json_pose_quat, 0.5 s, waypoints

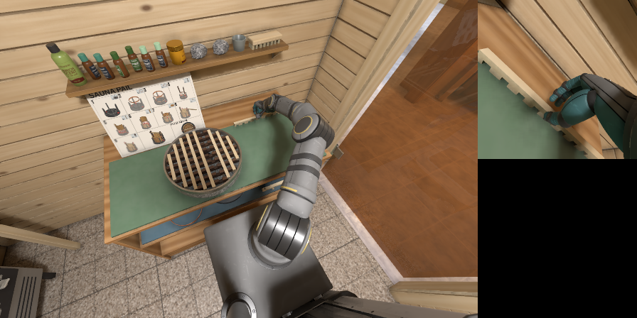R 649 -235 46, 13 0 -99, 99 1 13, 19, tips 13 24 105, 20 55 105, 6 55 105. Base. Head -22 56. Camera 6 131 721, 51 -21 -83, -37 -93 0
{"arm": {"position": [0.649, -0.235, 0.046], "rotation": [0.047, 0.703, 0.708, 0.048], "gripper": 0.019, "thumb": [0.013, 0.024, 0.105], "index": [0.020, 0.055, 0.105], "middle": [0.006, 0.055, 0.105]}, "base": [0.000, 0.000, 0.000], "head": [-0.383, 0.983]}

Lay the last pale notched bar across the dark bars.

{"arm": {"position": [0.649, -0.235, 0.036], "rotation": [0.051, 0.700, 0.710, 0.050], "gripper": 0.016, "thumb": [0.013, 0.027, 0.105], "index": [0.020, 0.053, 0.105], "middle": [0.006, 0.053, 0.105]}}
